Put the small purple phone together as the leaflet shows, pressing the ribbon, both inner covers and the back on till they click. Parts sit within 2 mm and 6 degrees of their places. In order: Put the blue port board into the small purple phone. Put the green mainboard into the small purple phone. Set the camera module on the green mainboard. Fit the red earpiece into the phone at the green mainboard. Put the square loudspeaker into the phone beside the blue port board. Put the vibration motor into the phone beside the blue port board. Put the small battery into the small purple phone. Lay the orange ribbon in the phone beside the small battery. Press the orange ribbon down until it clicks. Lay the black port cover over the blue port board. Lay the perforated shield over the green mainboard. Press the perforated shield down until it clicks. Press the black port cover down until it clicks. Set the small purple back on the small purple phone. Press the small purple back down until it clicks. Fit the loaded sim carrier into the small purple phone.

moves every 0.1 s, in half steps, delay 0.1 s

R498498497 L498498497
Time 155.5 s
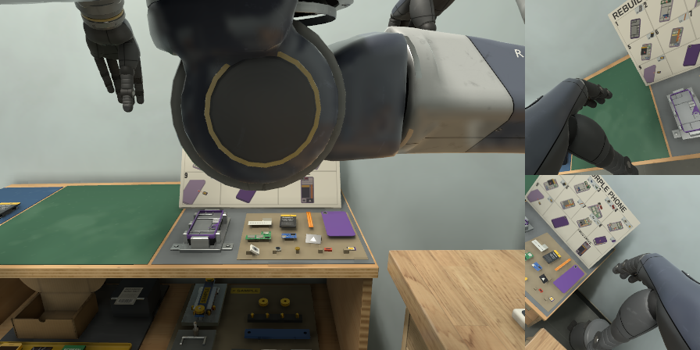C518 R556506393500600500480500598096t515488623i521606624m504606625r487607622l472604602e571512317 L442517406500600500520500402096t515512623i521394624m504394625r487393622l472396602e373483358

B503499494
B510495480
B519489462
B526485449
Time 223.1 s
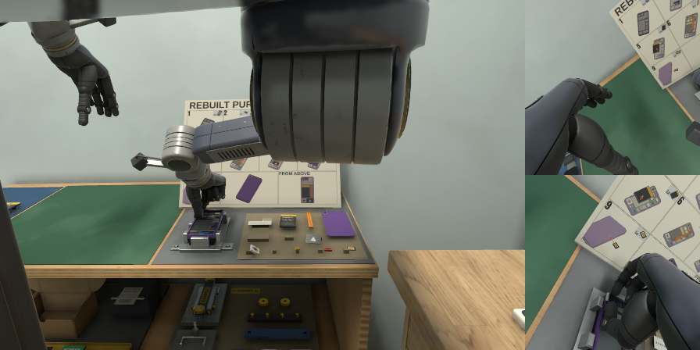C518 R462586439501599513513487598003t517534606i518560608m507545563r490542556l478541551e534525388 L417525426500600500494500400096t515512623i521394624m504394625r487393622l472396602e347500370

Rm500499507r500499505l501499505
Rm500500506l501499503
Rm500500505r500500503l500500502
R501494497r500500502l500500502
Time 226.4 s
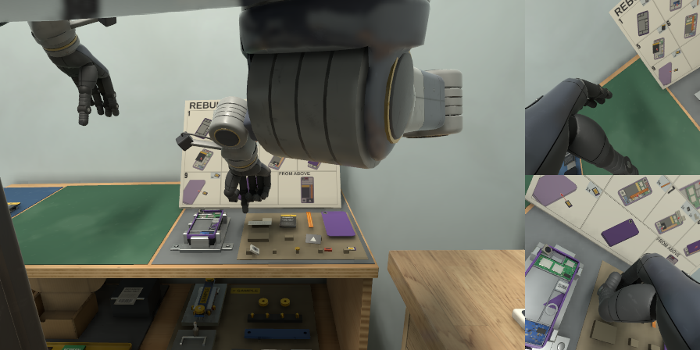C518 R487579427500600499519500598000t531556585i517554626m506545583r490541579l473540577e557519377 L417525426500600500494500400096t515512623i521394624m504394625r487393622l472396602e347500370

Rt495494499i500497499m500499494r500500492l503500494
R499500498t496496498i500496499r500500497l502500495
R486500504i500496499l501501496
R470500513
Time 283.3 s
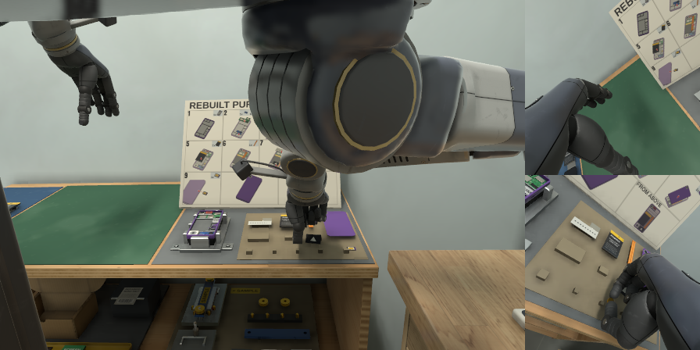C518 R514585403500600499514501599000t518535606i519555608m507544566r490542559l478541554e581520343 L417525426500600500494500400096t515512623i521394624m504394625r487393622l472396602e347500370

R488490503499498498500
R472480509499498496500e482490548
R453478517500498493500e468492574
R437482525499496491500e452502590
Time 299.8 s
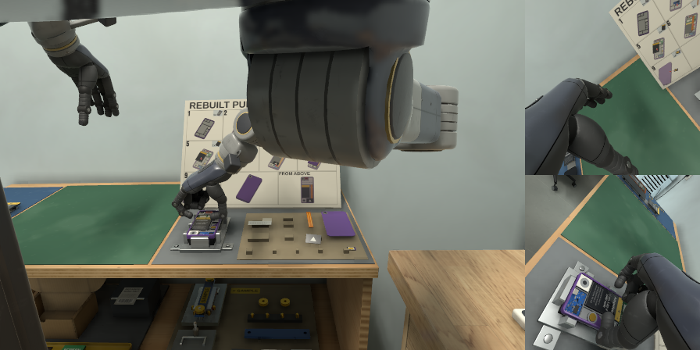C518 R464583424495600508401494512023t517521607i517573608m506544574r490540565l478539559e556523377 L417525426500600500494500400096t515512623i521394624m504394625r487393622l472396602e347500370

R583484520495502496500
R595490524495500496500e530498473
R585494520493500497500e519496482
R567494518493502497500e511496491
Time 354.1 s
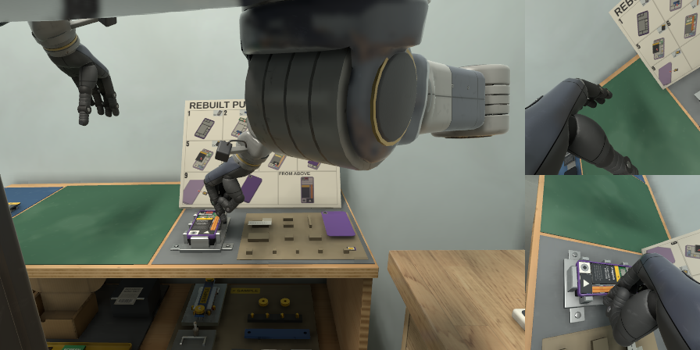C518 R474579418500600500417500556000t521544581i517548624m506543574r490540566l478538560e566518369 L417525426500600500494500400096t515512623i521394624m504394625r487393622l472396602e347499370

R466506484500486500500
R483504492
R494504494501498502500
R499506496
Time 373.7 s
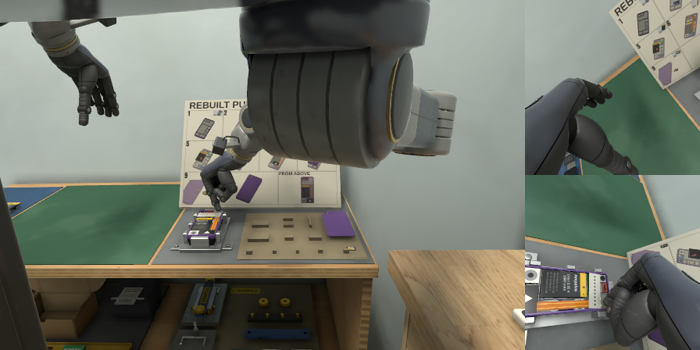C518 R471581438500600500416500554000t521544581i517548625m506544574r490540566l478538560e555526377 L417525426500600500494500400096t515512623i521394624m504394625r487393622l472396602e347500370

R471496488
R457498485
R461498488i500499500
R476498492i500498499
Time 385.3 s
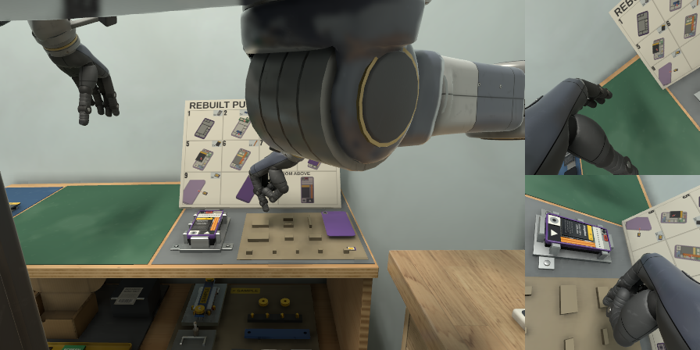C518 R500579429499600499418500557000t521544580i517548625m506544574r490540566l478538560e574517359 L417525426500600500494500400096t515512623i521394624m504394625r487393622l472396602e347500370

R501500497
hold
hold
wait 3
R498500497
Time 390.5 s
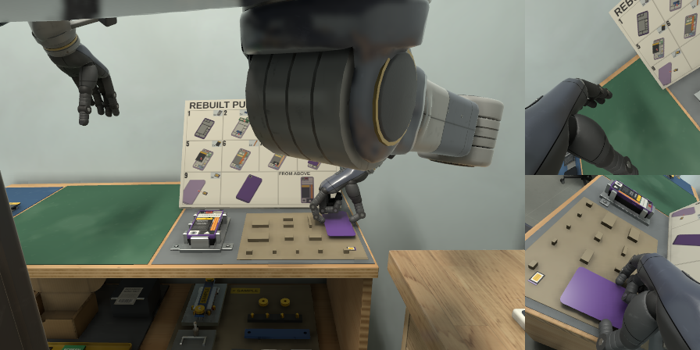C518 R539591431499598481400500507034t515513611i515581612m507544574r490540566l479539559e565527368 L417525426500600500494500400096t515512623i521394624m504394625r487393622l472396602e347500370

R499500498t500503500m500500497r500500497l501501497
Rm500500497r500500497
Rm500500497r500500497l500500498
Ri500497499m500500497r500500497l500500498
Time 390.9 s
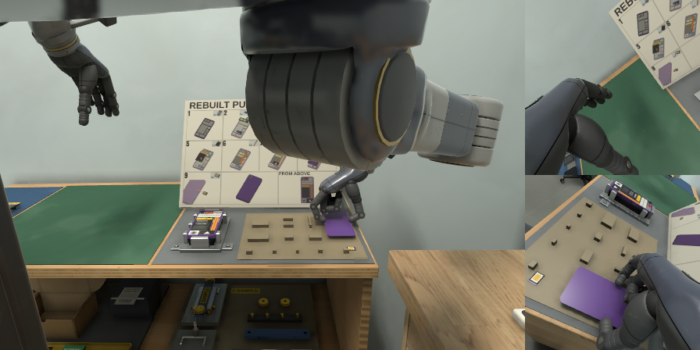C518 R539591431499598481400500507032t515515611i515579612m507544570r490540562l479540556e564527368 L417525426500600500494500400096t515512623i521394624m504394625r487393622l472396602e347500370

Rm500500497l500500498
hold
R501498497t500503499m500501498r500501499l500501499
R501494497
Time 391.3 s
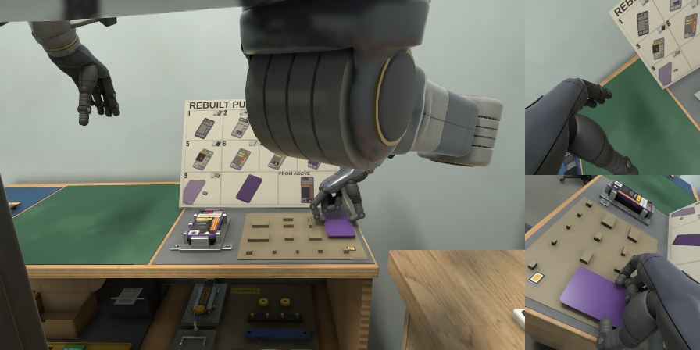C518 R539591431499598481400500507032t516515611i515579611m507544566r490540559l479540553e564527368 L417525426500600500494500400096t515512623i521394624m504394625r487393622l472396602e347500370

R499488498
R499482498r499501499l500501499
R501478497
R501476497
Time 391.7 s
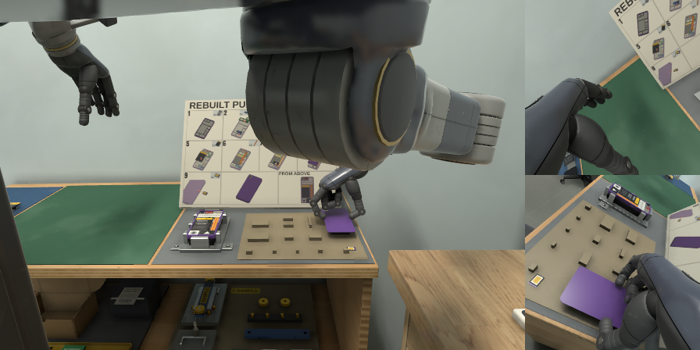C518 R539588431499598481400500507032t515514610i515579611m507545565r490541558l478541552e565526368 L417525426500600500494500400096t515512623i521394624m504394625r487393622l472396602e347500370

R499480498
R498486497
R498492497e499490506
R501496497
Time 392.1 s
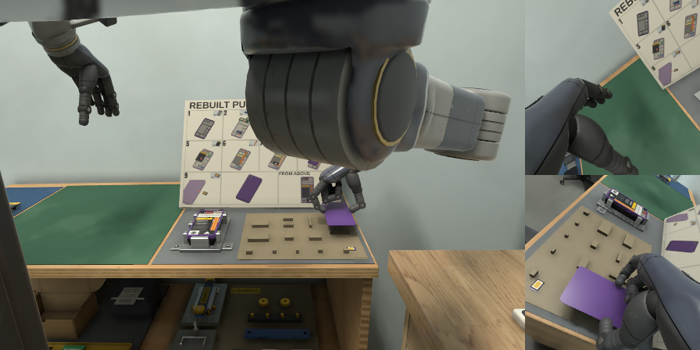C518 R539585431499598481400500507032t515514610i515579611m507545565r490542558l478542552e566525367 L417525426500600500494500400096t515512623i521394624m504394625r487393622l472396602e347500370

hold
hold
hold
R483490497
R465482494
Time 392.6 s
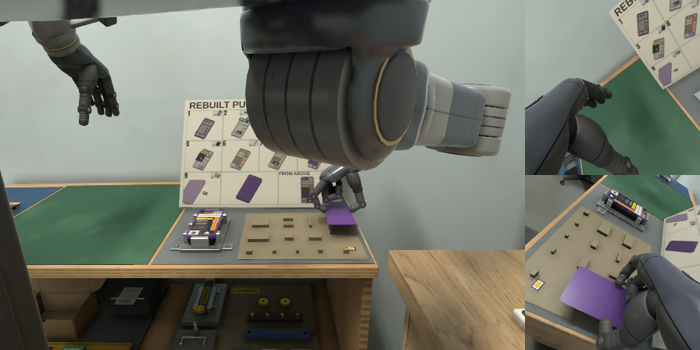C518 R539585431499598481400500507032t515514610i515579611m507545565r490542558l478542552e566523367 L417525426500600500494500400096t515512623i521394624m504394625r487393622l472396602e347500370

R445480493
R425484492
R411490492e492498510
R405496491e487498516
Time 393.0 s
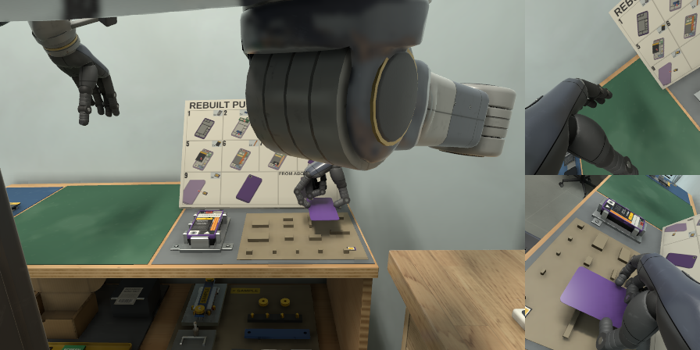C518 R527581430499598481400500507032t515514610i515579611m507545565r490542558l478542552e567523367 L417525426500600500494500400096t515512623i521394624m504394625r487393622l472396602e347500370

R403498492e482502519
R402500490e478506522
R402500490501498502500e473506525
R405498491e470504527
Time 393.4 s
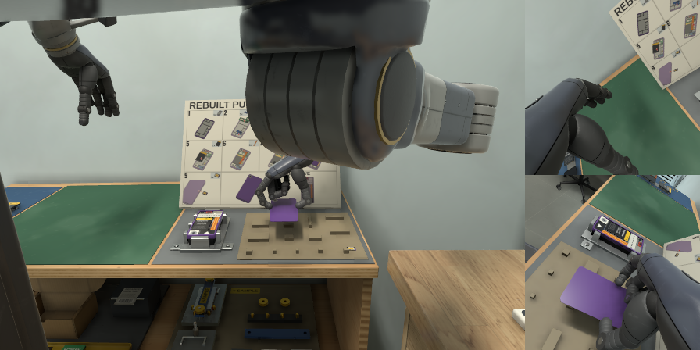C518 R506581429499598481400500507032t515514610i515579611m507545565r490542558l478542552e563523370 L417525426500600500494500400096t515512623i521394624m504394625r487393622l472396602e347500370

R405498491e465502530
R402498490502500499500e462502530
R404500489e456502534
R410502490e454502533
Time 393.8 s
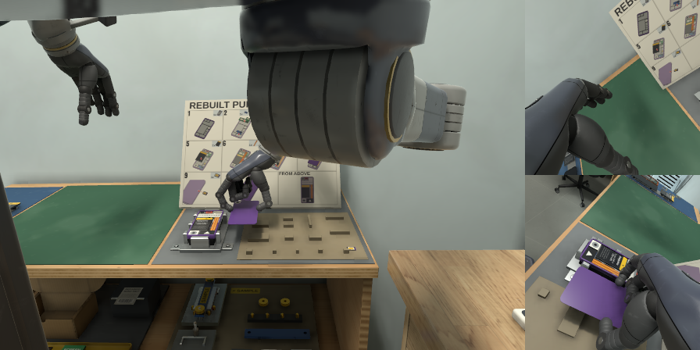C518 R484581427499598481400500506032t515514610i515579611m507545565r490542558l478542552e556524377 L417525426500600500494500400096t515512623i521394624m504394625r487393622l472396602e347499370

R426506494e461504524
R448510494e467504519
R471510495e479504512
R489506498e489508505
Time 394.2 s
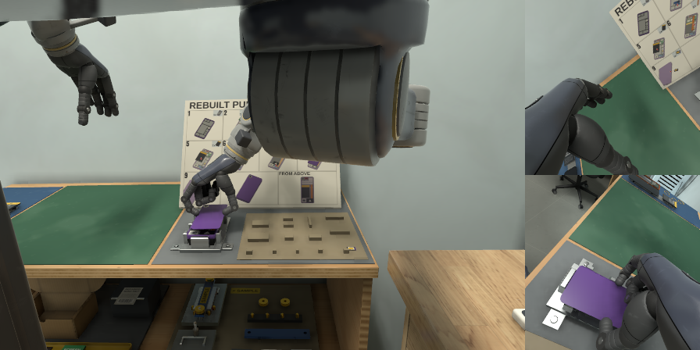C518 R467583426499598481400501506032t515514610i515579611m507545565r490542558l478542552e548524382 L417525426500600500494500400096t515512623i521394624m504394625r487393622l472396602e347499370

R499504498e496508501
R501506497e496508501
R501506497e497506499
R501504497e497502502
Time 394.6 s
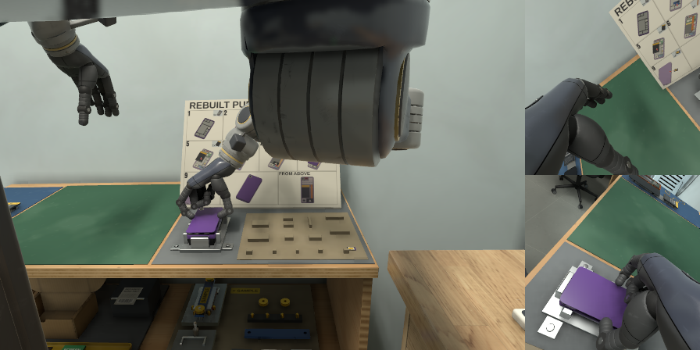C518 R466584426499598482400500506032t515514610i515579611m507545565r490542558l478542552e546525383 L417525426500600500494500400096t515512623i521394624m504394625r487393622l472396602e347499370

hold
R502500499
hold
hold
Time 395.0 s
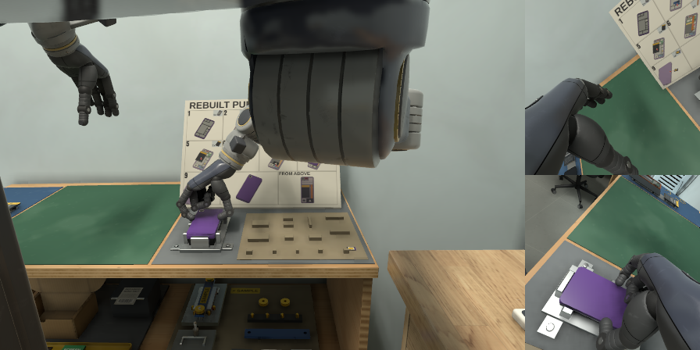C518 R466585426499598482400500506032t515514610i515579611m507545565r490542558l478542552e546525383 L417525426500600500494500400096t515512623i521394624m504394625r487393622l472396602e347500370

Rr500501500
Rt500502500i500499500m500499502r500500501l501500501
Rt500499502i500502502m500499505r501498503l501499504
Rt500497503i500504503m500500506r500498507l501498506
Rt500496503m500500506r500500505l500499503
Ri500504502m500500505r500500504l500500502
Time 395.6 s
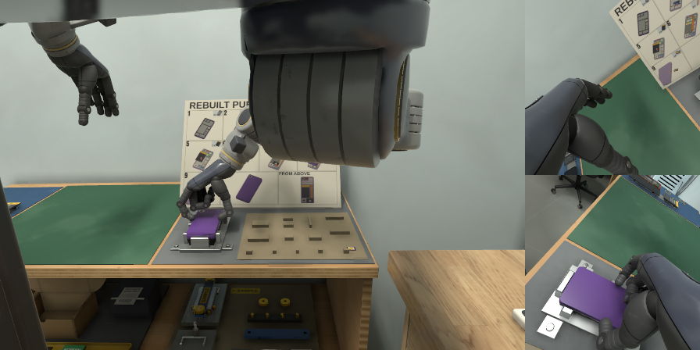C518 R466585426499598482400500506033t515513612i515580613m507544569r490540561l479540556e546525383 L417525426500600500494500400096t515512623i521394624m504394625r487393622l472396602e347500370

R501500497r500500502l500500502
R501496497r500500502
R501494497i499502501
R501494497l500499501
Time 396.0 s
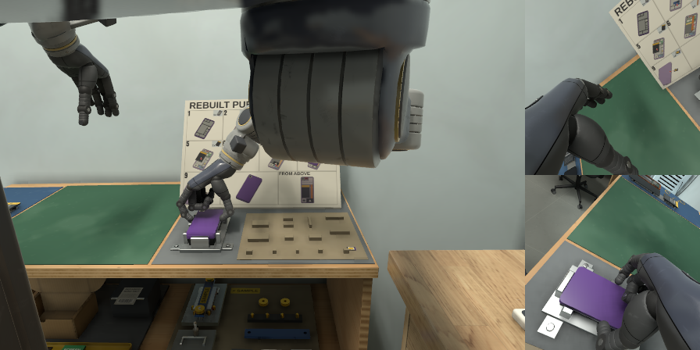C518 R466585426499598482400500506038t515511614i515583615m507544574r490540565l479540559e546525383 L417525426500600500494500400096t515512623i521394624m504394625r487393622l472396602e347500370

R501494497i500499500
R501492497i500499499
R502490499500502500500
R502488499503516501500
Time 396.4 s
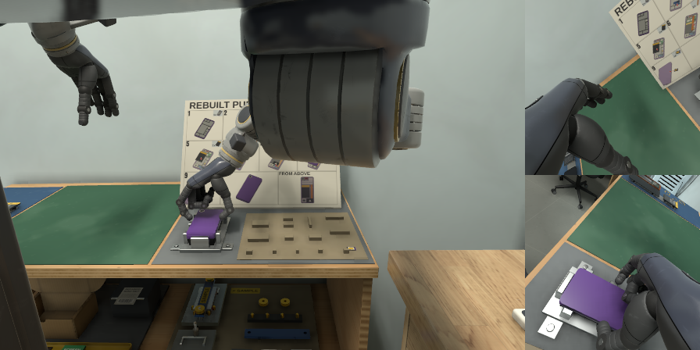C518 R466583426499598482400500506038t515511614i515583615m507544574r490540566l478539560e547525383 L417525426500600500494500400096t515512623i521394624m504394625r487393622l472396602e347500370

R502486496506530498500
R504486495506536498500
R502486496507536500500e529474486
R502488496506536498500e526466488
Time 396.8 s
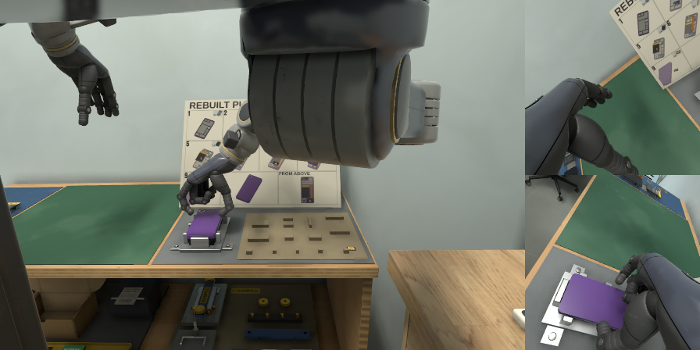C518 R466581426497599485403501525038t515511614i515583614m507544574r490540566l478539560e552522380 L417525426500600500494500400096t515512623i521394624m504394625r487393622l472396602e347500370

R502488496506536498500e519458492
R501488497506536498500e512452497
R502486496505538497500e504448499
R502486496505538497500
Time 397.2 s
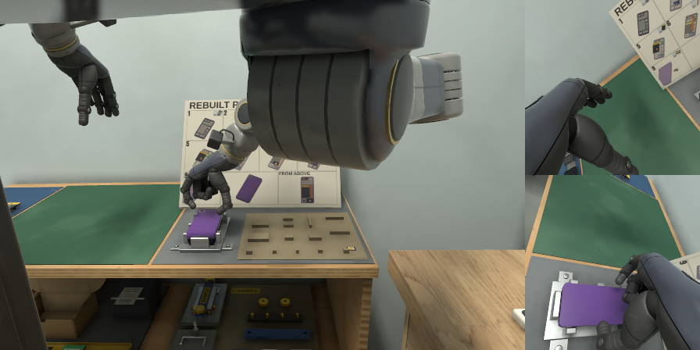C518 R466578426495599491414500550038t515511614i515583614m507544574r490540566l478539560e557512378 L417525426500600500494500400096t515512623i521394624m504394625r487393622l472396602e347500370

R502486496507538496500
R501488494504536495500
R501488497504536495500
R501490497504538495500
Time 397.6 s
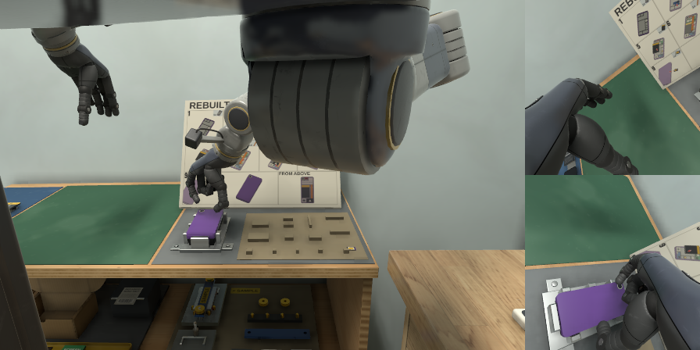C518 R467576425497600497431500572038t515511614i515583614m507544574r490540566l478539560e555500378 L417525426500600500494500400096t515512623i521394624m504394625r487393622l472396602e347500370

R501492497504536495500
R502494499502528496500
R501496497502518499500
hold
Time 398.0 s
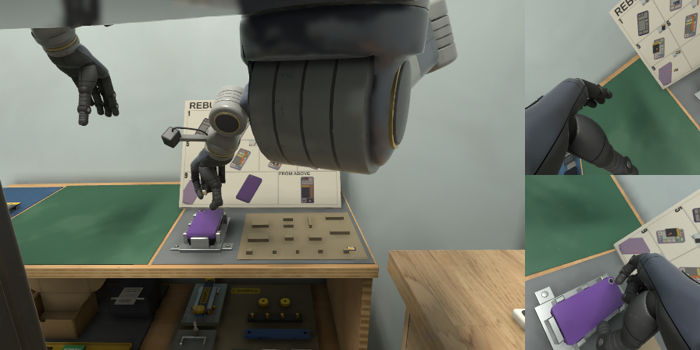C518 R467574426500600500451500587038t515511614i515583614m507544574r490540566l478539560e552497380 L417525426500600500494500400096t515512623i521394624m504394625r487393622l472396602e347500370

hold
R502498499
hold
hold
Rt514507502i500509502m499500505r500500501
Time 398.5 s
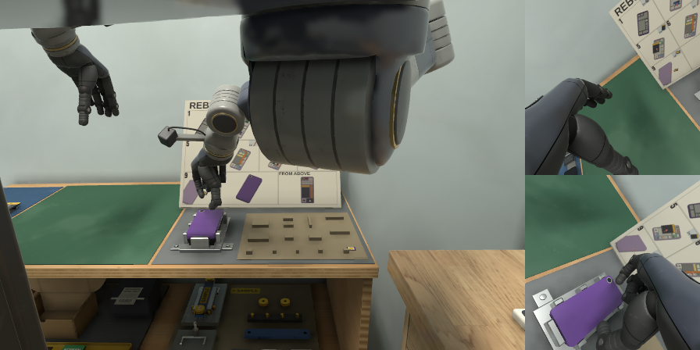C518 R467574426500600500454500589038t515511614i515583614m507544574r490540566l478539560e551497380 L417525426500600500494500400096t515512623i521394624m504394625r487393622l472396602e347500370

Rt540526499i503525503m498510532r500500517l500500504
Rt553548487i507545493m497554551r496526548l497508530
Rt541563471i510546483m498597528r493578546l487543544
Rt508565463i508528485m500596493r492597514l480577523
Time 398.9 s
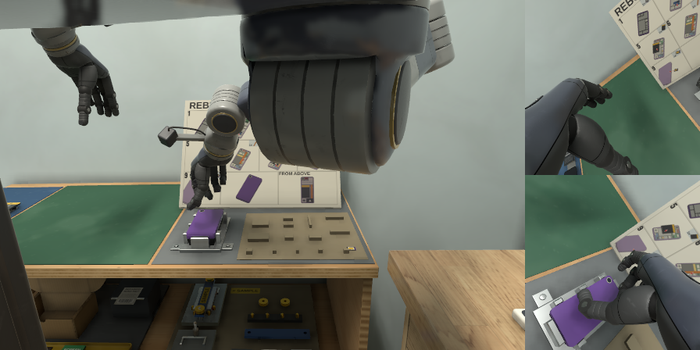C518 R467574426500600500454500589038t565544609i519620613m504574622r488550604l480541580e551497380 L417525426500600500494500400096t515512623i521394624m504394625r487393622l472396602e347500370

Rt487548471i505511491r496576483l482570497
Rt483526483i503505495m501513490r500525488l492533488
Rt491505500i498494507m500492506r501503497l498508493
Rt495487510i491463525m499456520r501478512l500496503
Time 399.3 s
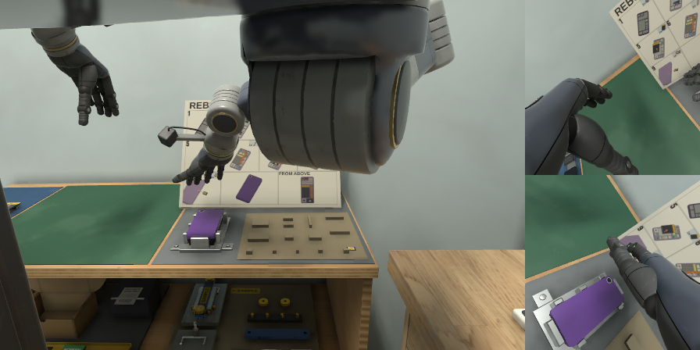C518 R467574426500600500454500589027t560602574i526640600m504648607r483638604l458614593e551497380 L417525426500600500494500400096t515512623i521394624m504394625r487393622l472396602e347500370

Rt489471514i490429528m500413502r504431509l507465512
Rt477460508i495425516m502410465r507409475l517431495
Rt468459497i500446501m503443454r506431451l518434466
Rt476470494m502483469r503473455l506462461
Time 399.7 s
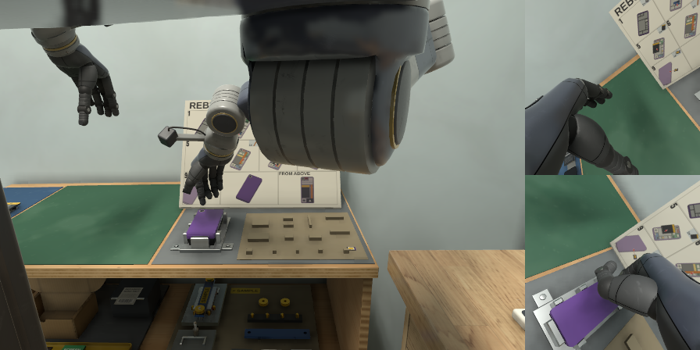C518 R467574426500600500454500589000t541569588i516566628m505550597r488551600l473560598e551497380 L417525426500600500494500400096t515512623i521394624m504394625r487393622l472396602e347500370

Rt486485496i500490498m500497491l505491473
Rt495495496i501494498m500499494r500500494l503500491
R501500497500502500500t498497498i500498499m500500495l501500495
R501502497500512500500t498498498
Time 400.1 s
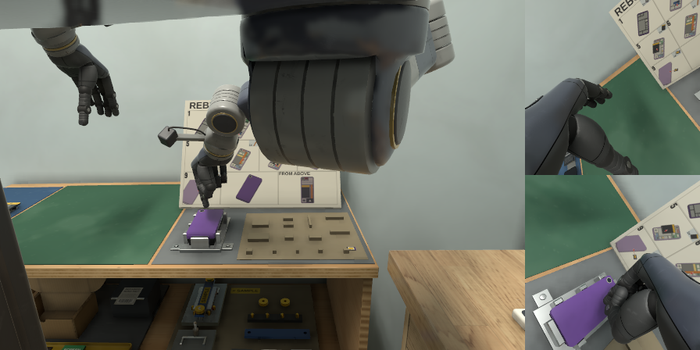C518 R467574426500600500454500589000t523546582i517549625m506543577r490540567l477538561e551497380 L417525426500600500494500400096t515512623i521394624m504394625r487393622l472396602e347500370

R499506498500522500500i500498500
R499512498500530500500i501496499
R498516497500534500500i500497499
R498518497501534497500i500501500e470512520
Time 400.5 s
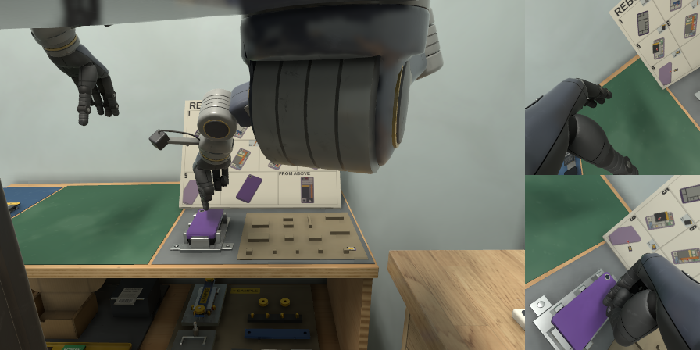C518 R467576426500600500472500596000t521545581i518546624m506544575r490540566l478538559e549500382 L417525426500600500494500400096t515512623i521394624m504394625r487393622l472396602e347500370

R499516498501534497500e467510519
R499514498500534500500i500501500e466514518
R501512497500532500500i500498500e471512514
R502506499500522500500
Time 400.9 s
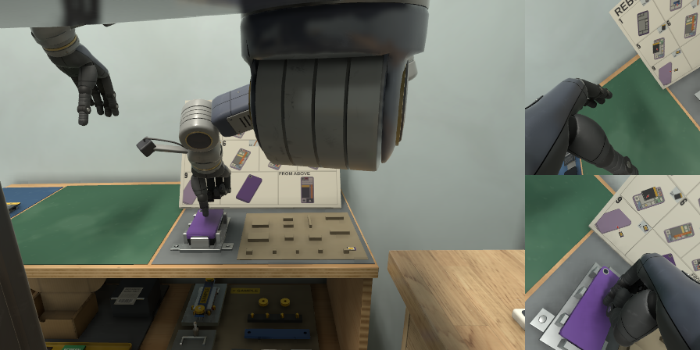C518 R466579426500600500497500600000t521545581i517547624m506544575r490540566l478538559e542503386 L417525426500600500494500400096t515512623i521394624m504394625r487393622l472396602e347500370

R502502499500510500500
R501502497i500501501
R501506497
R502508499
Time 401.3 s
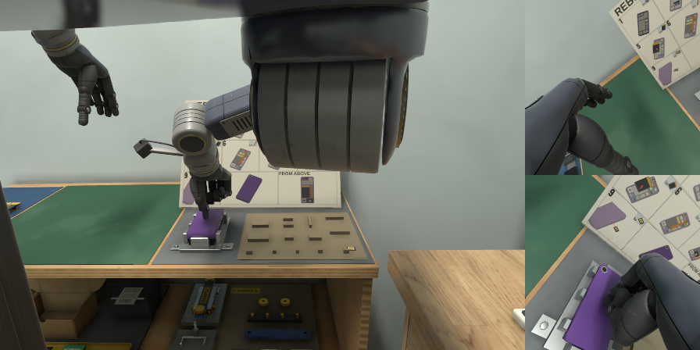C518 R466581426500600500505500600000t521544581i517547624m506544575r490540566l478538559e539504388 L417525426500600500494500400096t515512623i521394624m504394625r487393622l472396602e347500370

R502510499
R501512497
R501516494
R501522494
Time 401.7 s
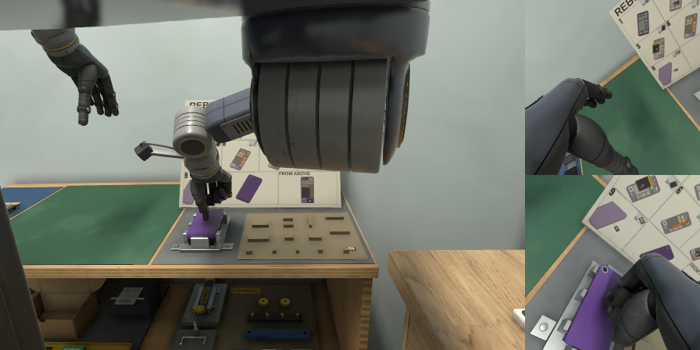C518 R466581426500600501505499600000t521544581i518545624m506544575r490540566l478538559e539505388 L417525426500600500494500400096t515512623i521394624m504394625r487393622l472396602e347500370

R501526494
R500528493i499503501
R500530493i499506502
Ri498507502
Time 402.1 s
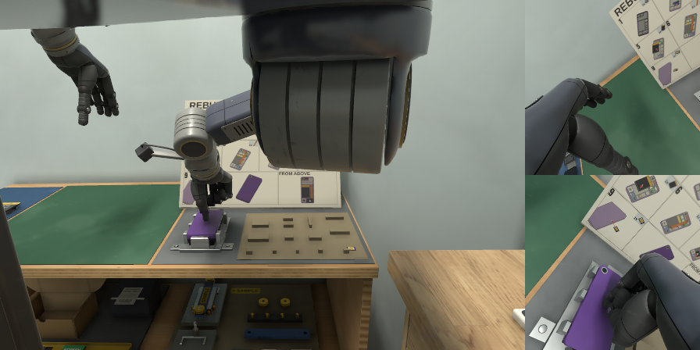C518 R466582427499600502505498600000t521543580i518543623m506544575r490540566l478538559e539506388 L417525426500600500494500400096t515512623i521394624m504394625r487393622l472396602e347500370

Rt500501500i498509503
R501522490
R501512490i498510503
R500504493i498508503e494494502
R501496494i498508502
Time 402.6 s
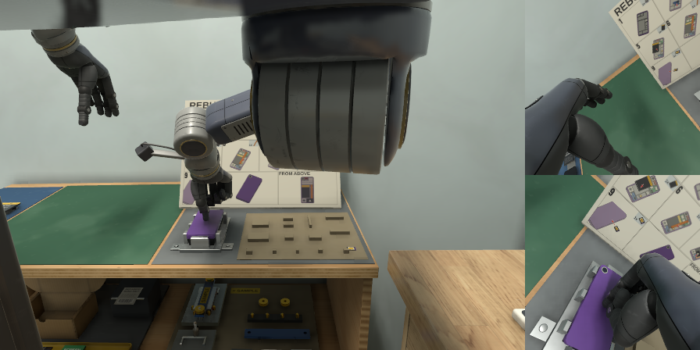C518 R466582426499600501505499600000t521544580i518545623m506544575r490540566l478538559e540506388 L417525426500600500494500400096t515512623i521394624m504394625r487393622l472396602e347500370

R501490494i498508502
R505484497500498500500i499505501
R515480497500486500500i500500501
R528480498500474500500i501496499
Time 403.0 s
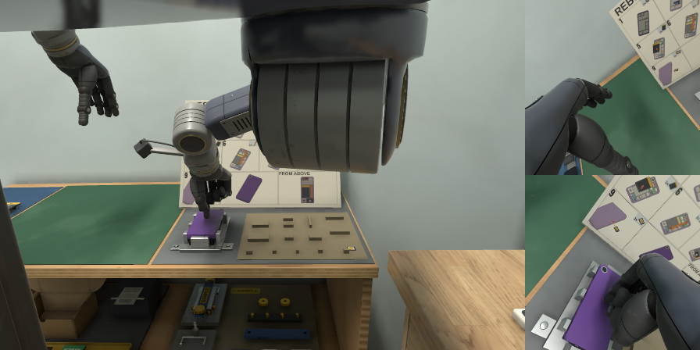C518 R467580426500600500504500600000t521544580i516553626m506544575r490540566l478538559e540504387 L417525426500600500494500400096t515512623i521394624m504394625r487393622l472396602e347500370

R542486498500468500500i500499500e557478467
R554494498500468500500i500498500e566482459
R557500498501468502500i500498500e566490454
R557504498500468500500e560488453
